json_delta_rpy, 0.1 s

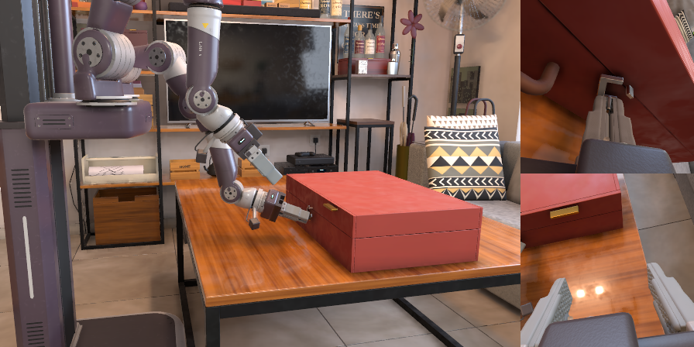R 413 -287 244, 67 1 -74, -1 -100 -1, 80. L 575 -59 67, 90 -29 -32, 1 -73 68, 5. Base. Camera 178 -1238 423, 22 96 -18, 98 -22 0

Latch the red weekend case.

{"left": {"position": {"x": 0.0, "y": 0.3, "z": -0.1}, "rotation": {"roll": 3.5, "pitch": 0.0, "yaw": 0.0}, "grip": 0.00}}
